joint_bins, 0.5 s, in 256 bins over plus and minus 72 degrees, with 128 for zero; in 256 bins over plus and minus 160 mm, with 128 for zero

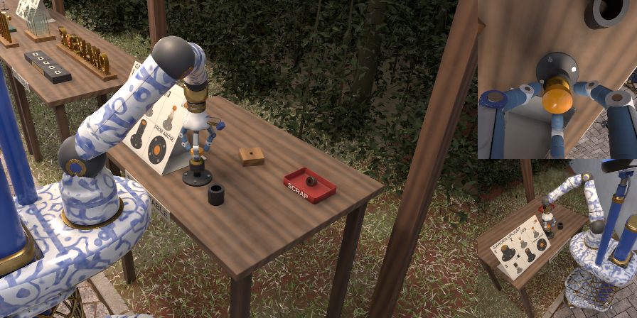R joints 40 41 67 115 -46 57 -121, 457 82 113, -1 1 -100, -99 15 1, 51, tips 0 -34 147, 29 17 147, -29 17 147. Torso joints 568. Base. Camera -229 -918 838, 56 64 -53, 76 -64 3

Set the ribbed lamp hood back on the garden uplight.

131 127 133 126 130 132 119 119 128 122 128 133 131 128 123 131 128 128 128 128 128
